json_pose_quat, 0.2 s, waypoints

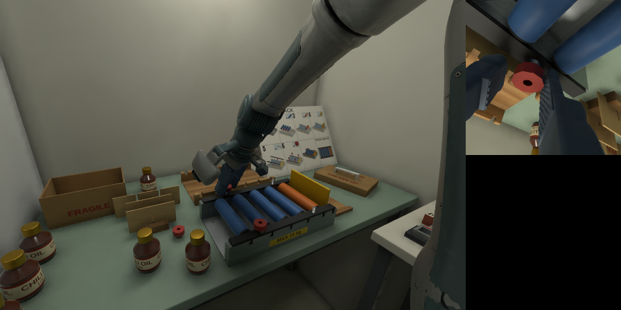R 533 -17 78, 39 16 -91, -41 91 -1, 38. Base. Camera 60 212 377, 82 -46 -34, -48 -88 3
{"arm": {"position": [0.533, -0.017, 0.078], "rotation": [0.211, -0.203, 0.955, 0.041], "gripper": 0.038}, "base": [0.000, 0.000, 0.000]}

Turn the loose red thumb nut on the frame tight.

{"arm": {"position": [0.524, -0.020, 0.077], "rotation": [0.119, -0.414, 0.901, 0.046]}}
